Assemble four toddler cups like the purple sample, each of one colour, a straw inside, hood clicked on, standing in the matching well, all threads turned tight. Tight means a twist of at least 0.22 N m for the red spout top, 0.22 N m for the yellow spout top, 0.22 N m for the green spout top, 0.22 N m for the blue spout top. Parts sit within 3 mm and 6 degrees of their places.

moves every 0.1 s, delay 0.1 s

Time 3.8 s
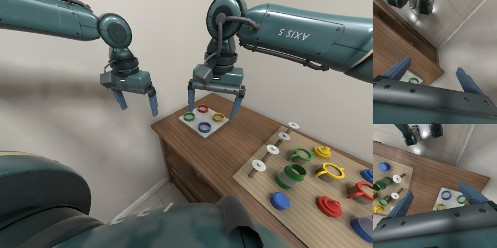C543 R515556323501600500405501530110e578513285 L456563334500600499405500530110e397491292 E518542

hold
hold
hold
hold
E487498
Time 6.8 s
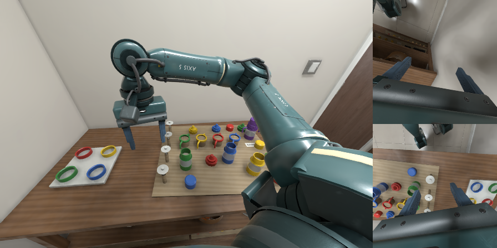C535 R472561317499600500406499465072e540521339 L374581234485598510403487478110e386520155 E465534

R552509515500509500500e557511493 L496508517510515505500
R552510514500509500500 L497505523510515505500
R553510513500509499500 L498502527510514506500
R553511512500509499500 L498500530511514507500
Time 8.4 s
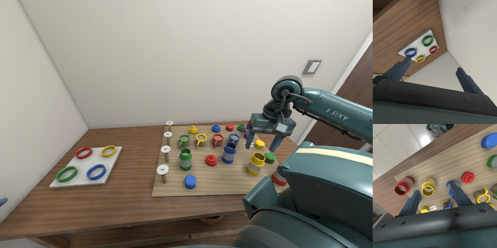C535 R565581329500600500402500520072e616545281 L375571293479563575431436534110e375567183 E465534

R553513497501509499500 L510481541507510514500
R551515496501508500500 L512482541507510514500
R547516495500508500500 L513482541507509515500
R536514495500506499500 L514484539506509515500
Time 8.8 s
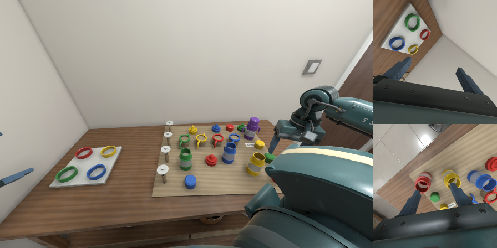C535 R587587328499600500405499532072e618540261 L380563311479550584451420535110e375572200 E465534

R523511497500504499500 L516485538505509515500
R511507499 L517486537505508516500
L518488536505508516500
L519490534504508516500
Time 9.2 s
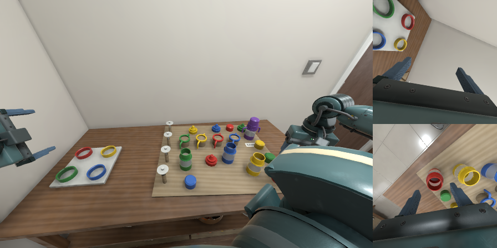C535 R596591327500600500407500537072e617540255 L387556328480538590476409533110e377572215 E465534

L519492533504507517500
L521495532504507517500
L522498530503507516500
L522500528502507517500
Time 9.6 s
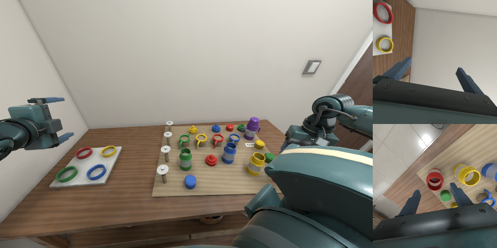C535 R596591327500600500407500537072e617540255 L396554343482528594504404529110e380571227 E465534

L522502526502507517500
L522504525502507517500
L522507524502507517500
L523510522502507517500
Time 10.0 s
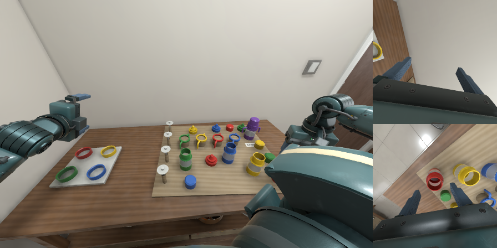C535 R596591327500600500407500537072e617540255 L405555354486521597531408524110e384570236 E465534

L523512520501507517500
L523515518500507517500
L523517517500507517500
L523519515500508517500
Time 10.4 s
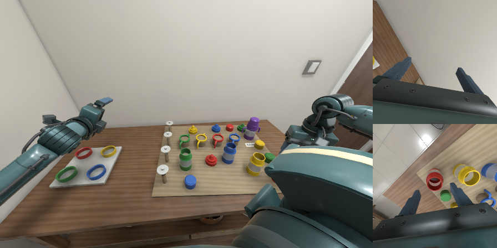C535 R596591327500600500407500537072e617540255 L415561363492517598556419518110e388570242 E465534

L522521514500508517500
L521523512500508517500
L522525510500508516500
L522527508499508516500
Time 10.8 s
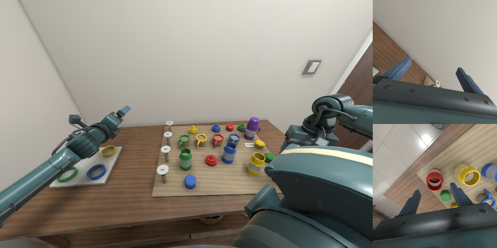C535 R596591327500600500407500537072e617540255 L425570368500515599577437510110e392570247 E465534

L521529507499508517500
L520530505499508517500
L520533503498508516500
L520534501498509516500
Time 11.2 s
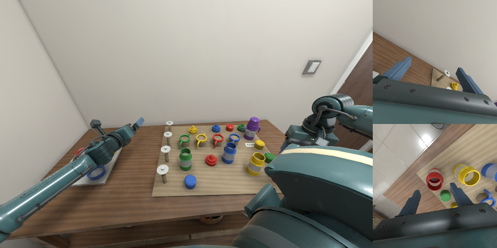C535 R596591327500600500407500537072e617540255 L434584371508517598591458500110e396572250 E465534

L519535500498509516500
L518536498497509516500
L518537496497510515500
L516536495498510515500
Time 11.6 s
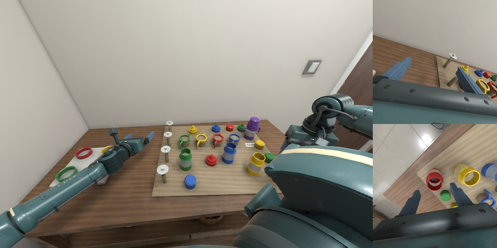C535 R596591327500600500407500537072e617540255 L443599370517524596597481488110e399573252 E465534

L515536494498509514500
L511528494498507511500
L507518496498505507500
L504510498
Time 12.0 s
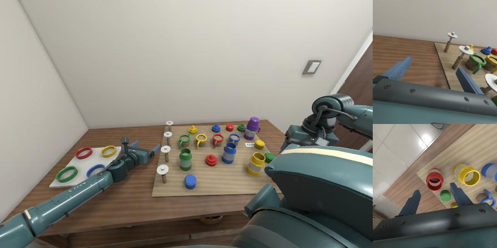C535 R596591327500600500407500537072e617540255 L448613368524530592597498476110e402575253 E465534

L501504499499501501500
hold
hold
R500501500500500500492
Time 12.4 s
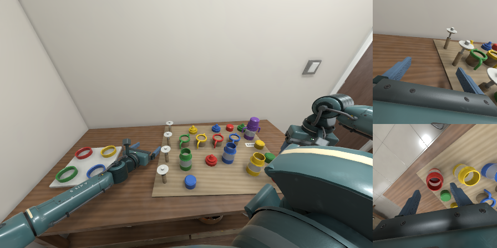C535 R596591327500600500407500537072e617540255 L449614367525531592597500474110e402574254 E465534

R500506500
R500512500e501505499
R501517500
R501520500
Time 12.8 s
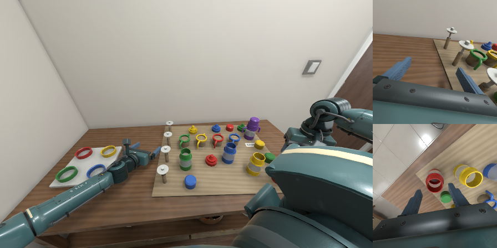C535 R596595327500600500407500537064e617541255 L449614367525531592597500474110e402574254 E465534

R501522500
R500521501
R500516501
R501511500e500505499
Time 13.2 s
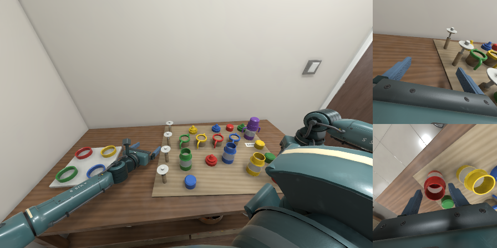C535 R596604327500600500407500537064e617542255 L449614367525531592597500474110e402574254 E465534

hold
R500501500
hold
hold
R500500500500500500460
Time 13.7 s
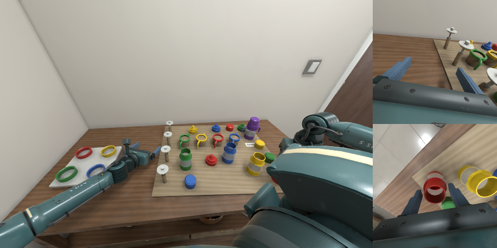C535 R596605327500600500407500537064e617543255 L449614367525531592597500474110e402574254 E465534

R500500500500500500460
R500500500500500500460
R500500500500500500460
R500500500500500500460
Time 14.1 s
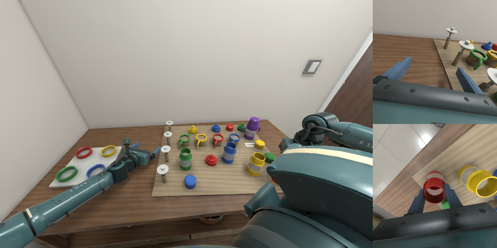C535 R596605327500600500407500537046e617543255 L449614367525531592597500474110e402574254 E465534

R500500500500500500490
R500498500500500500490
R499490499500500501490
R497480498
R489466496
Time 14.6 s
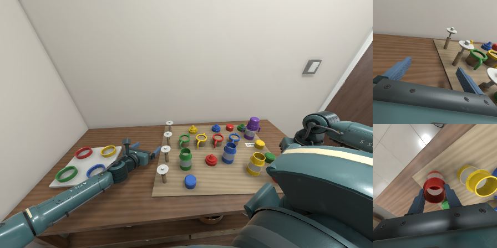C535 R596604327500600500407500537045e617542255 L449614367525531592597500474110e402574254 E465534

R479457493e501497500
R469458489
R461465487
R454472486
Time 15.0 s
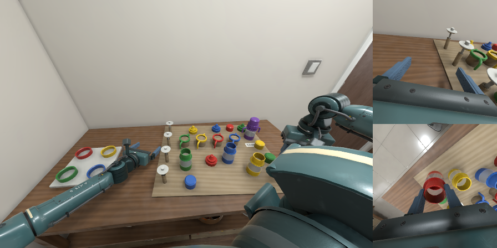C535 R588588324500600500407499537045e617541255 L449614367525531592597500474110e402575254 E465534

R450477487e501486521
R447481488e501485529
R445485490e498491543
R444488492e495497555
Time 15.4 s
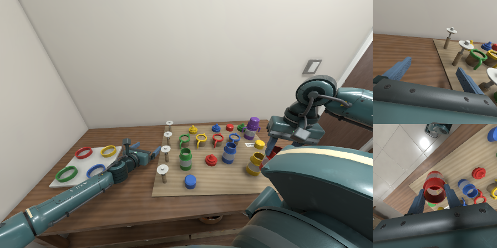C535 R567577318500600500407500537045e618535264 L449614367525531592597500474110e402574254 E465534

R444491495e489500565
R443492497e480505575
R442493499e467510581
R443495503 L500500500
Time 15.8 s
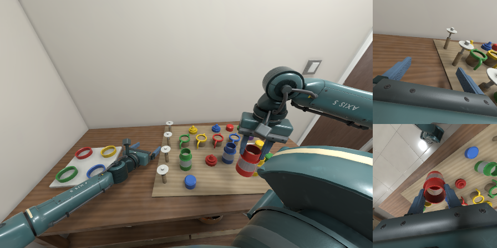C535 R543572316500600500407500537045e612536293 L449614367525531592597500474110e402574254 E465534

R443496506e445516573
R444497509500500501500e441511560 Le501499499
R445498511e440508548
R446497515500500501500e444500537
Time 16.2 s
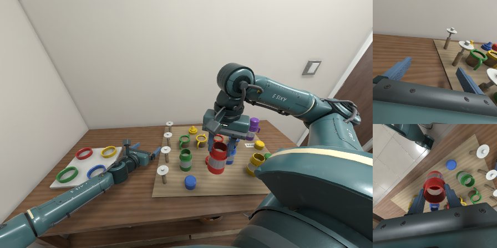C535 R519571318500600500407500537045e589542324 L449615367525531592597500474110e402575253 E465534

R447497519e451488526 Le499500500
R448497522e456479518
R450498525e458482514
R451498528e459482510
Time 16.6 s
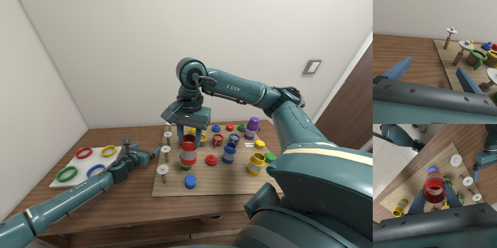C535 R496569326500600500407500537045e566538337 L449614367525531592597500474110e402574254 E465534

R453499530e460484507
R455499533e460491505
R456502535e460495503
R458507536e461499501
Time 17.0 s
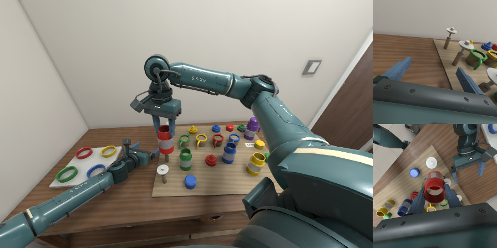C535 R475569339500600499407500537045e548532341 L449614367525531592597500474110e402574254 E465534

R461513537e460504500
R465522537
R469531535
R476541530
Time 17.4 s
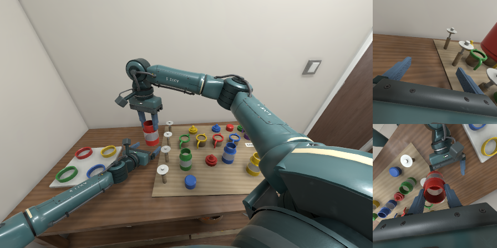C535 R458574354500600499407500537045e530533341 L449614367525531592597500474110e402574254 E465534

R481547524501500500500
R489549516
R494546510
R498535506
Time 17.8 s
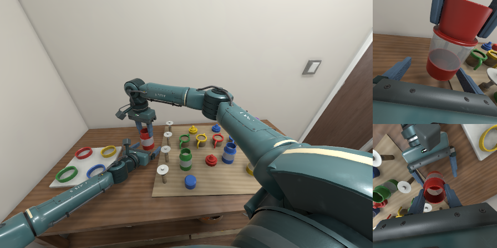C535 R449593364500600500407500537045e520541339 L449614367525531592597500474110e402574254 E465534

R500522503
R501510501
hold
R500500500
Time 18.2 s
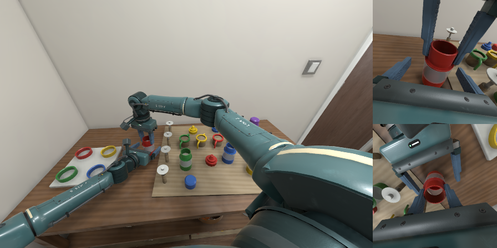C535 R449604365500600500407500537045e519546338 L449614367525531592597500474110e402574254 E465534

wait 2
R500501500 L501501500
R500503500 L501503500
R500505500 L501504500
R500505500 L501504500
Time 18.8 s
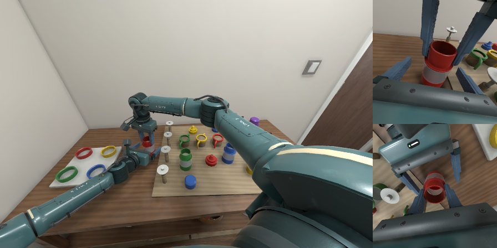C535 R449605365500600500407500537045e519547338 L449615367525531592597500474110e402575254 E465534

R500505500 L502504500
R500505500 L502505499
R500505500 L501505499501499500500
R500505500 L500504500
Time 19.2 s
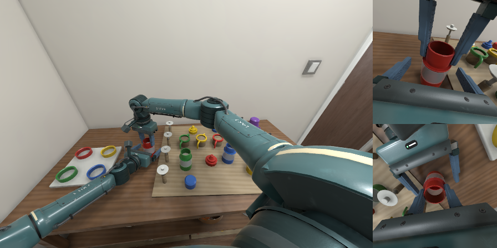C535 R449607365500600500407500537045e519548338 L450617367525531592597500474110e403577253 E465534

R500505500
R500506500
R500500500
hold
